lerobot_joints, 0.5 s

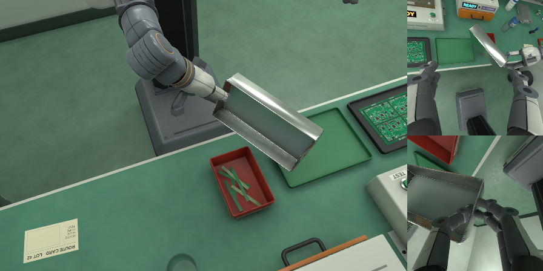R joints 1 91 143 34 -95 144, 597 -44 1028, -7 56 -82, -82 -50 -28, 0, tips 0 -8 145, 12 9 146, -12 5 145. L joints 14 116 26 25 -90 76, 560 187 1222, 49 -32 -81, -19 -95 26, 126, tips 0 75 145, 12 -74 147, -12 -74 147. Torso joints 715. Camera 1009 -219 1614, -48 15 -87, 34 94 -2
{"right_j1.pos": 1.2, "right_j2.pos": 90.5, "right_j3.pos": 142.7, "right_j4.pos": 34.4, "right_j5.pos": -95.1, "right_j6.pos": 144.4, "right_grip.pos": 0, "right_thumb_x.pos": 0.0, "right_thumb_y.pos": -8.3, "right_thumb_z.pos": 145.0, "right_index_x.pos": 11.5, "right_index_y.pos": 9.4, "right_index_z.pos": 146.4, "right_middle_x.pos": -11.5, "right_middle_y.pos": 4.5, "right_middle_z.pos": 145.1, "left_j1.pos": 13.7, "left_j2.pos": 116.2, "left_j3.pos": 25.7, "left_j4.pos": 25.3, "left_j5.pos": -89.9, "left_j6.pos": 75.6, "left_grip.pos": 100, "left_thumb_x.pos": 0.0, "left_thumb_y.pos": 75.2, "left_thumb_z.pos": 145.4, "left_index_x.pos": 11.5, "left_index_y.pos": -74.1, "left_index_z.pos": 146.5, "left_middle_x.pos": -11.5, "left_middle_y.pos": -74.1, "left_middle_z.pos": 146.5, "t1.pos": 715.0}

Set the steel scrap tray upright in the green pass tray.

{"right_j1.pos": -4.8, "right_j2.pos": 92.5, "right_j3.pos": 147.2, "right_j4.pos": 22.1, "right_j5.pos": -88.8, "right_j6.pos": 133.7, "right_grip.pos": 0, "right_thumb_x.pos": 0.0, "right_thumb_y.pos": 20.2, "right_thumb_z.pos": 125.6, "right_index_x.pos": 11.5, "right_index_y.pos": -14.1, "right_index_z.pos": 135.6, "right_middle_x.pos": -11.5, "right_middle_y.pos": -6.9, "right_middle_z.pos": 139.9, "left_j1.pos": 13.7, "left_j2.pos": 116.2, "left_j3.pos": 25.5, "left_j4.pos": 25.3, "left_j5.pos": -89.9, "left_j6.pos": 75.6, "left_grip.pos": 100, "left_thumb_x.pos": 0.0, "left_thumb_y.pos": 75.2, "left_thumb_z.pos": 145.4, "left_index_x.pos": 11.5, "left_index_y.pos": -74.1, "left_index_z.pos": 146.5, "left_middle_x.pos": -11.5, "left_middle_y.pos": -74.1, "left_middle_z.pos": 146.5, "t1.pos": 715.1}
